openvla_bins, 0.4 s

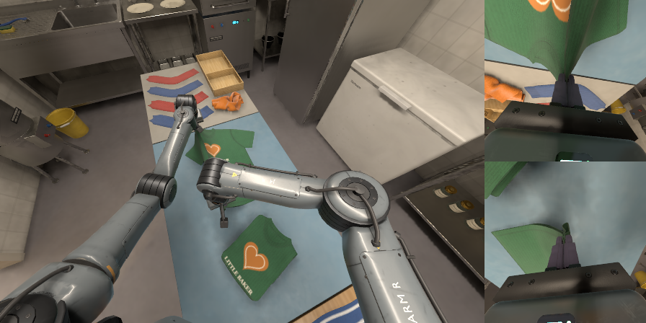R -79 168 653, -4 42 91, -92 33 -19, 5. L -248 -183 855, -11 24 96, -92 33 -19, 5. Base. Head 17 60. Camera 755, 0 -50 -87

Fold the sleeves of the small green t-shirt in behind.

128 111 98 128 128 128 0 128 111 98 128 128 128 0 128 128 128 128 128
